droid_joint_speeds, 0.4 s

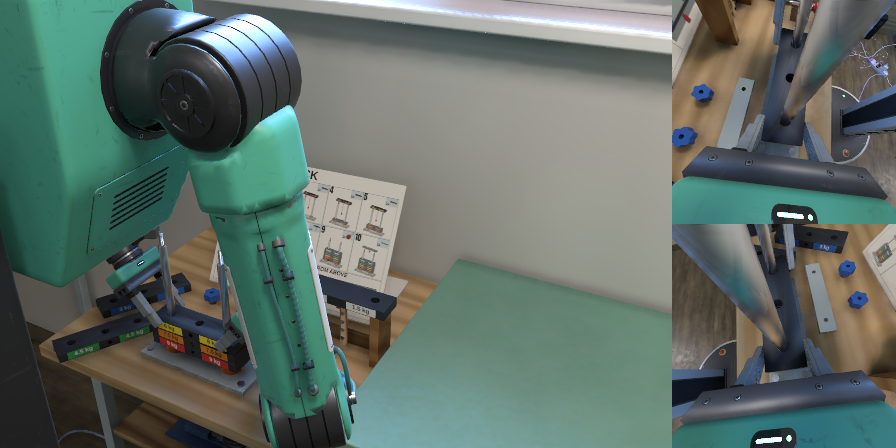R joints 1 10 -37 88 45 -62 115, 397 40 95, 1 65 -76, 100 -1 0, 56. L joints -1 36 -31 91 73 -60 -82, 399 197 95, -1 -65 -76, -100 1 0, 56. Torso joints 913. Base. Camera -443 -647 920, 77 42 -48, 48 -88 -1

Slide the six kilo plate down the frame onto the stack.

[0.01, -0.02, 0.00, -0.06, 0.01, 0.03, -0.03, 0.58, 0.02, -0.02, -0.01, -0.06, 0.01, 0.00, -0.04, 0.58, -0.002, 0.000, 0.000, 0.000]
